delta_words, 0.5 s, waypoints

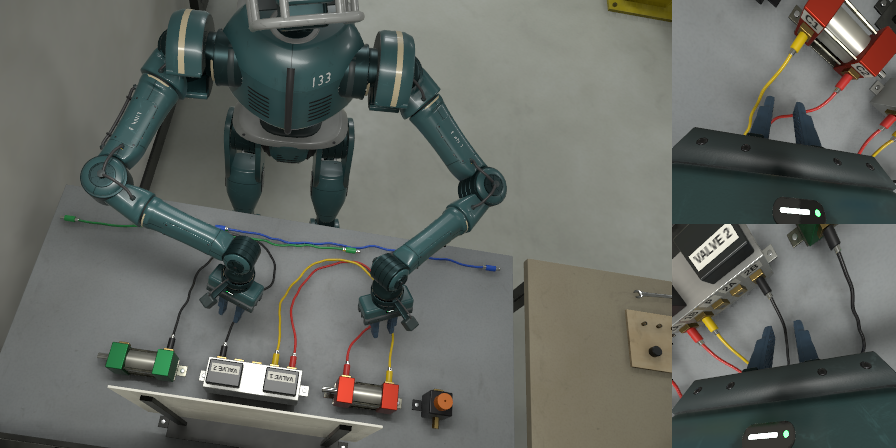R -112 1240 353, -15 94 -30, -89 0 45, 27. L 235 1242 324, 9 94 -32, -96 -1 -29, 27. Base. Camera 1343, 9 90 42, 99 -10 0

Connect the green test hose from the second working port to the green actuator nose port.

R left 167 up 1 away 108 cw 28 L left 44 down 5 away 124 tipaway 1 ccw 34 tipleft 1 B500500500
